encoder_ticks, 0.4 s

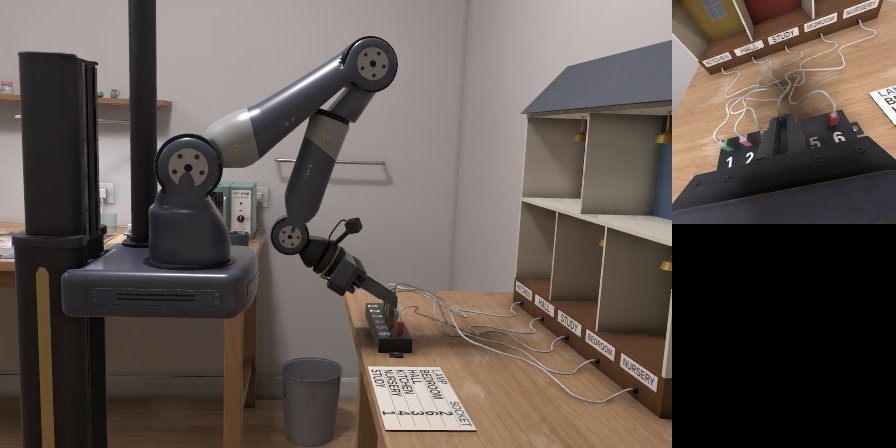R joints -7 64 134 6 -77 2, 429 26 857, 85 1 -52, 1 -100 0, 12. Torso joints 541. Base. Camera 265 -1107 1158, 5 99 -14, 100 -5 3
1964,2773,3578,2114,1176,2074,12,541,0,0,2048

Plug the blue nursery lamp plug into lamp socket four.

1960,2805,3571,2118,1134,2077,0,541,0,0,2048
